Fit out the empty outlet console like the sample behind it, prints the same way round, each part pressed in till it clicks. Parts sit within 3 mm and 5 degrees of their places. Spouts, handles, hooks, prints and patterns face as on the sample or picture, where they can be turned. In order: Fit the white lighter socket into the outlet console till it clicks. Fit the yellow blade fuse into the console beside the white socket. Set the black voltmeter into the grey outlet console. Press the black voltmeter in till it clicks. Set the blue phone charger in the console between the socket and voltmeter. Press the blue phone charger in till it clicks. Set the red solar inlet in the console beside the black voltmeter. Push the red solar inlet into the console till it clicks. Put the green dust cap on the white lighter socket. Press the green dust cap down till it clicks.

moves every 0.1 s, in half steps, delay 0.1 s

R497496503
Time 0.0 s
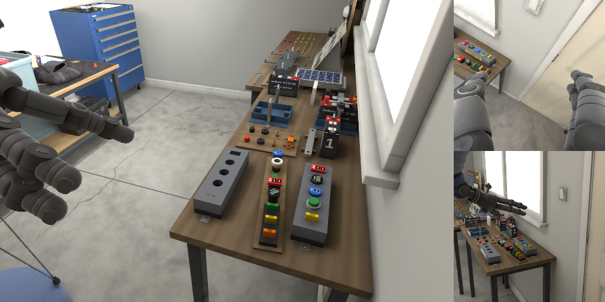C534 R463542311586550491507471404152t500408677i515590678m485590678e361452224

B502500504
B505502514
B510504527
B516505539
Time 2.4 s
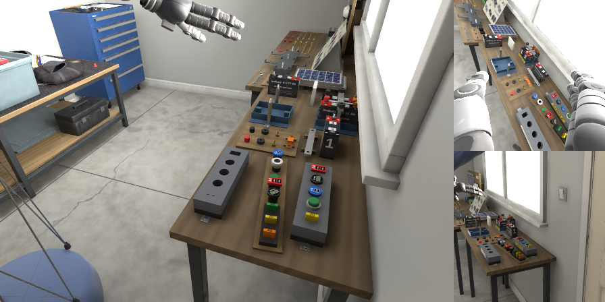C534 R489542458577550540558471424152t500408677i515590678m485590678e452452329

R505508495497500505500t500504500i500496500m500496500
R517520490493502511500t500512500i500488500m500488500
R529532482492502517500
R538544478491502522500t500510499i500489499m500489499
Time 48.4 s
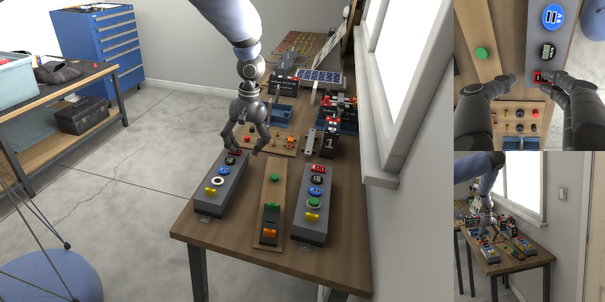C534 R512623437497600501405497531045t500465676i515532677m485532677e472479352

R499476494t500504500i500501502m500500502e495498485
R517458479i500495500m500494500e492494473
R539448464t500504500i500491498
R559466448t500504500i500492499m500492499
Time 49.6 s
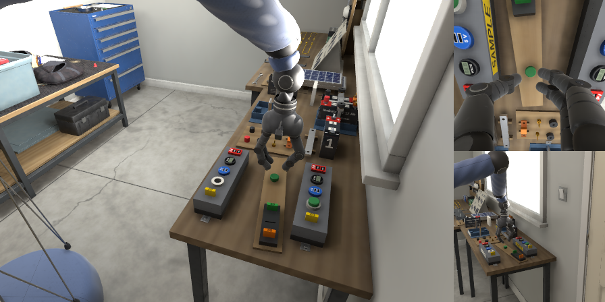C534 R536625418500600500405500533030t500473677i515525678m485525678e472482346

R496498499500500500500
R498500501
R498510501
R496520501
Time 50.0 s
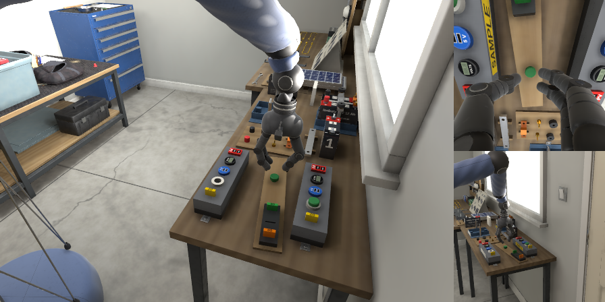C534 R536625419500600500405500533031t500473677i515526678m485526678e472483346

R496532499
R496540499500500500500t500501500i500499500m500499500
R496534499t500505499i500496499m500496499
R496522501500500500500t500501500i500499500m500499500
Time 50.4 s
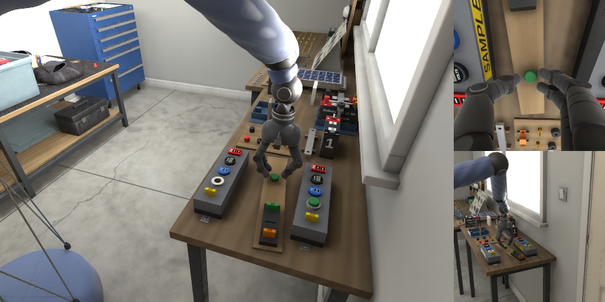C534 R535633419500600500405500533030t500473677i515526678m485526678e473485348

R496508499t500506498i500495499m500495499
Rt500499500i500500501m500500501
Rm500501500
Ri500502500m500502500
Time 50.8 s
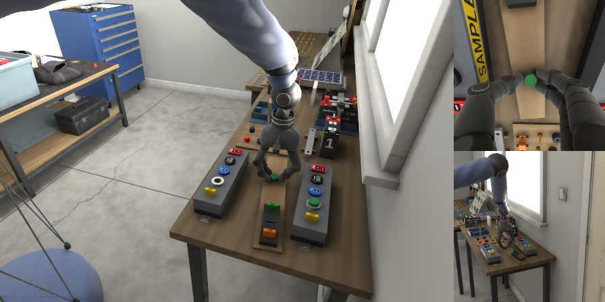C534 R535636418500600500405500533023t500477676i515522678m485523678e474487349

Rt500503501i500495500m500495500
R498494501i500494500m500495500
R498492501t500504500i500495500e504514501
Rt500501500i500494500m500499500e504514501
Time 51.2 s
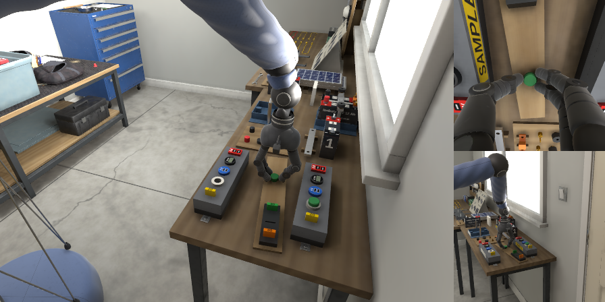C534 R535636419500600500405500533022t500477677i515520678m485521678e474487349

R498494500i500494500
R498478500t500502499i500499499m500499499
R498456500t500508497i500497498m500494498
R496428499502500500500t500512495i500494496m500491497
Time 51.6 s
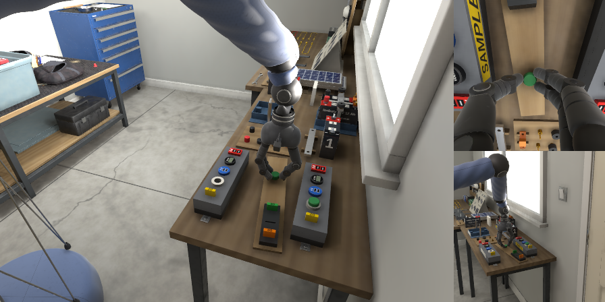C534 R536632419500600500405500533019t500477677i515517679m485521678e474487348

R488410497t500512496i500492497
R462418487
R434438474t500512496i500491497m500490497
R414466466t500513495i500490496m500489496
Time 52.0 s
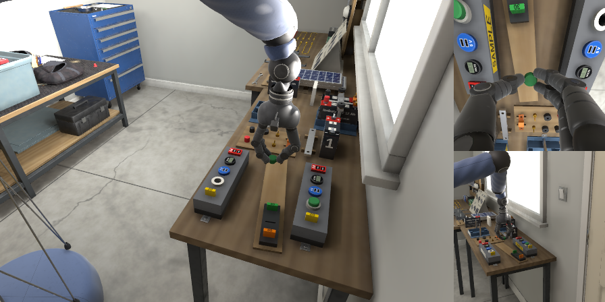C534 R530616417500600501406500533016t500480676i515517678m485520678e470481339

R404488461t500514495m500488496
R406500464
R411500467i500490497
R423500470
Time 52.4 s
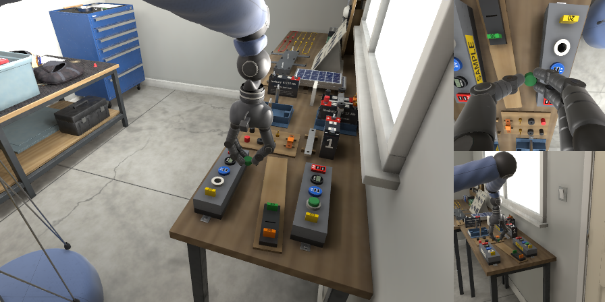C534 R511613409501600501405500533016t500480676i515516677m485519678e463486320

R436502475e485552451
R441504478e486556456
R445504479498500501500e487574458
R455514483e492560473
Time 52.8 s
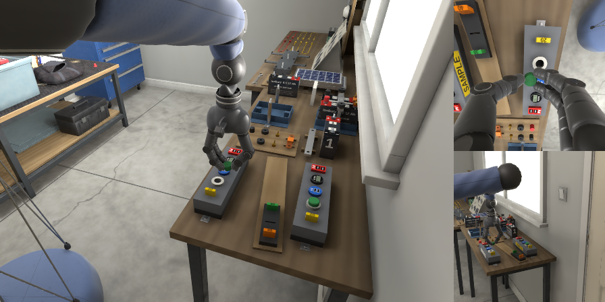C534 R498614403501600501406500533016t500480676i515516678m485519678e459498307

R468528488e496516491
R481520492e498490500
hold
R496498499
